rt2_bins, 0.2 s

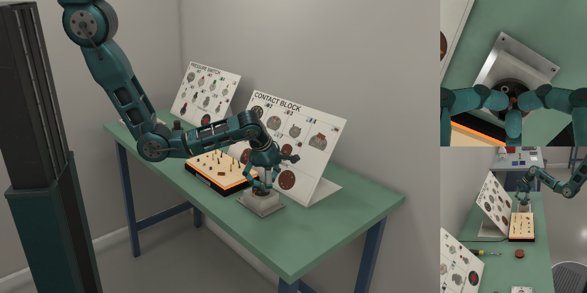R 521 -5 66, 0 0 -100, -85 -53 0, 12, tips 0 -15 136, 12 7 136, -12 7 136. Base. Camera 288 -900 650, 10 90 -43, 99 -11 -1

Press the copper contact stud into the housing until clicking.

0 128 128 128 128 128 128 228 128 128 128 128 128 128 128 128 129 128 128 128
